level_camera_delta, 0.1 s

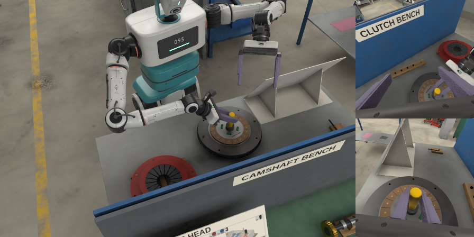R 200 1077 930, 76 61 22, 27 0 -96, 26. L 275 857 917, -11 67 -73, -99 0 15, 128. Base. Camera 1203, -4 75 66, 100 5 0

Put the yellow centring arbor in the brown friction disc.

R499509500500500501474 L500500500 B500500500
